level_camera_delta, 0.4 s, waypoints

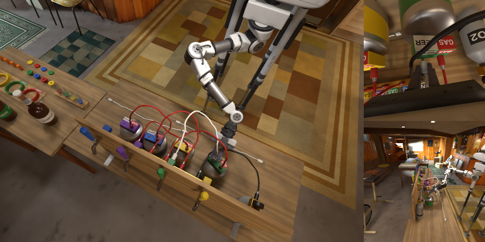R 208 857 258, -39 56 -73, 89 2 -46, 16. Base. Camera 1085, 5 88 47, 100 -5 0

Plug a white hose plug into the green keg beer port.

R499526500505500498484 B500500500
